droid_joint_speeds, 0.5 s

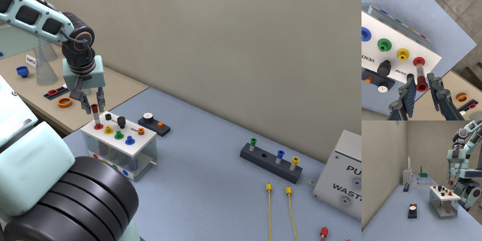R joints 74 -42 113 119 72 40 -57, 339 411 974, 22 29 -93, -80 61 0, 26. Torso joints 391. Base. Camera -39 -191 1443, 64 46 -62, 60 -80 2

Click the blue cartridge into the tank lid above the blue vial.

[-0.09, 0.10, -0.11, 0.05, -0.07, 0.01, 0.03, 0.80, 0.000, 0.000, 0.000, 0.000]
